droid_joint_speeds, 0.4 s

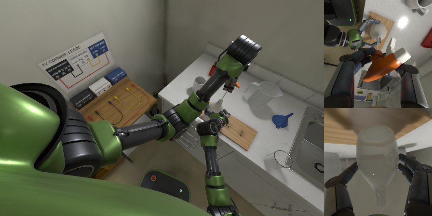R joints -24 -5 109 -59 -69 -46, 601 -122 79, 86 13 -50, -15 99 0, 83, tips 0 -50 145, 12 50 147, -12 48 147. L joints -33 43 95 -12 -98 -155, 607 -113 282, -1 -15 -99, 100 -8 0, 17, tips 0 17 144, 12 -14 145, -12 -20 146. Torso joints 692. Base. Camera 97 24 773, 48 19 -85, 37 -93 0

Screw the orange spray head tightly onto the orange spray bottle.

[0.00, 0.00, 0.00, 0.00, 0.00, 0.00, 0.49, 0.000, 0.036, -0.006, 0.000, -0.032, -0.003, 0.000, -0.030, -0.002, -0.01, -0.01, -0.01, -0.06, 0.00, 0.07, 0.98, 0.000, 0.000, 0.000, 0.000, 0.000, 0.000, 0.000, 0.000, 0.000, 0.000, 0.000, 0.000, 0.000]
